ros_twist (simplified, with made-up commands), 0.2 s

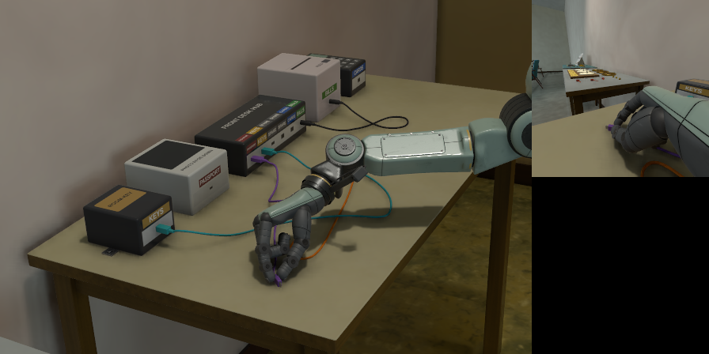R 679 141 9, 11 64 -76, 95 15 26, 0, tips 28 58 143, 28 79 151, 7 49 77, -13 45 71. Base. Camera 746 1461 805, -3 -91 -42, -100 6 -5

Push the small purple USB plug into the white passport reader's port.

twist: {linear: {x: 0.000, y: 0.000, z: 0.000}, angular: {x: 0.00, y: 0.00, z: 0.00}}
gripper: {position: 0.000}
thumb: {thumb_x: 0.000, thumb_y: 0.011, thumb_z: -0.003}
index: {index_x: 0.000, index_y: 0.000, index_z: 0.000}
middle: {middle_x: 0.000, middle_y: 0.000, middle_z: 0.000}
ring: {ring_x: 0.000, ring_y: 0.000, ring_z: 0.000}
cmd_vel: {linear: {x: 0.000, y: 0.000}, angular: {z: 0.00}}
